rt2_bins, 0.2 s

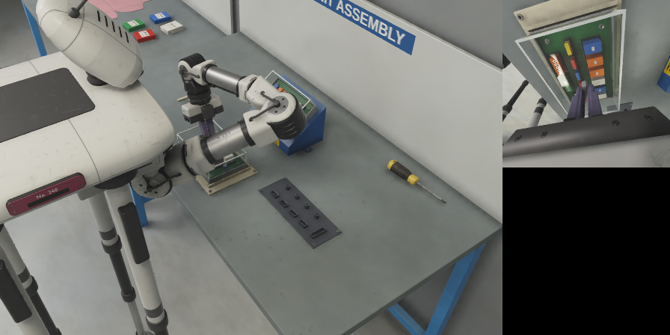R 478 140 90, 0 -28 -96, 100 -1 0, 7. Base. Camera -52 -910 1044, 40 62 -68, 83 -55 -1

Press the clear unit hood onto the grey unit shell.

0 128 128 124 128 128 128 255 128 128 128
